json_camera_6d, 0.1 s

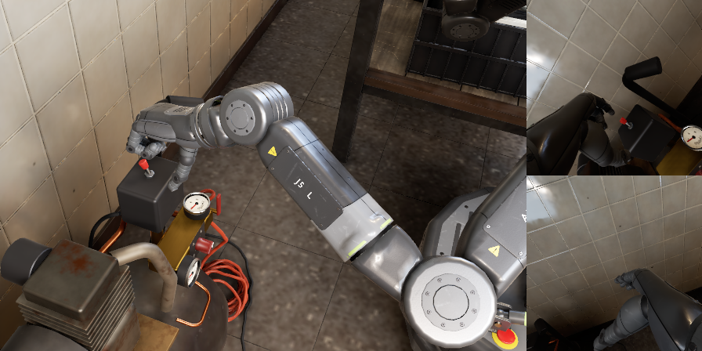R 133 -376 993, -72 69 6, -60 -67 44, 96, tips 15 -12 123, 21 106 124, 4 106 125, -13 107 122, -28 104 102. L -162 -18 850, -43 67 60, 74 64 -18, 47, tips 15 -4 124, 15 -89 126, 6 -44 75, -10 -40 66, -22 -39 60. Camera 1211, 5 -70 -72
{"right": {"position": [0.133, -0.376, 0.993], "rotation": [-0.338, -0.280, -0.899, -0.605, -0.667, 0.435], "gripper": 0.096, "thumb": [0.015, -0.012, 0.123], "index": [0.021, 0.106, 0.124], "middle": [0.004, 0.106, 0.125], "ring": [-0.013, 0.107, 0.122], "little": [-0.028, 0.104, 0.102]}, "left": {"position": [-0.162, -0.018, 0.850], "rotation": [0.512, -0.368, 0.776, 0.743, 0.643, -0.185], "gripper": 0.047, "thumb": [0.015, -0.004, 0.124], "index": [0.015, -0.089, 0.126], "middle": [0.006, -0.044, 0.075], "ring": [-0.010, -0.040, 0.066], "little": [-0.022, -0.039, 0.060]}}

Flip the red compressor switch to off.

{"right": {"position": [0.133, -0.377, 0.993], "rotation": [-0.337, -0.280, -0.899, -0.605, -0.667, 0.435], "gripper": 0.096, "thumb": [0.015, -0.012, 0.123], "index": [0.021, 0.106, 0.124], "middle": [0.004, 0.106, 0.125], "ring": [-0.013, 0.107, 0.122], "little": [-0.028, 0.104, 0.102]}, "left": {"position": [-0.167, -0.005, 0.866], "rotation": [0.511, -0.365, 0.778, 0.738, 0.650, -0.180], "gripper": 0.047, "thumb": [0.015, -0.005, 0.124], "index": [0.015, -0.088, 0.125], "middle": [0.006, -0.044, 0.074], "ring": [-0.010, -0.040, 0.066], "little": [-0.021, -0.039, 0.060]}}
